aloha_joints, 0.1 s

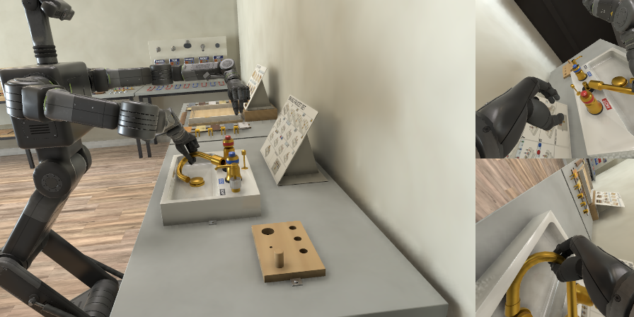R joints 80 21 -102 105 51 -45 3, 425 62 78, 38 -8 -92, 4 100 -7, 0, tips 16 50 119, 24 54 123, 5 44 117, -10 43 56, -22 42 51. L joints 89 29 -85 46 140 -68 -73, 620 125 252, 5 -34 -94, -16 93 -34, 29, tips 15 -25 125, 23 -69 125, 7 -69 125, -10 -40 66, -21 -39 60. Torso joints 340. Base. Camera 506 -1207 519, 7 94 -33, 99 -10 -6
[1.553, 0.499, -1.492, 0.810, 2.438, -1.193, -1.269, 0.30, 0.015, -0.025, 0.125, 0.023, -0.069, 0.125, 0.007, -0.069, 0.125, -0.010, -0.040, 0.066, -0.021, -0.039, 0.060, 1.396, 0.363, -1.772, 1.833, 0.889, -0.789, 0.056, 0.00, 0.016, 0.050, 0.119, 0.024, 0.054, 0.123, 0.005, 0.044, 0.117, -0.010, 0.043, 0.056, -0.022, 0.042, 0.051, 0.340, 0.000, 0.000, 0.000]

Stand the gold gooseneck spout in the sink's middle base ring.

[1.553, 0.500, -1.492, 0.811, 2.437, -1.192, -1.269, 0.30, 0.015, -0.025, 0.125, 0.023, -0.068, 0.125, 0.007, -0.069, 0.125, -0.010, -0.041, 0.065, -0.021, -0.039, 0.060, 1.382, 0.378, -1.752, 1.865, 0.829, -0.801, 0.108, 0.00, 0.021, 0.083, 0.097, 0.018, 0.027, 0.108, 0.004, 0.030, 0.106, -0.011, 0.043, 0.056, -0.021, 0.041, 0.052, 0.340, 0.000, 0.000, 0.000]
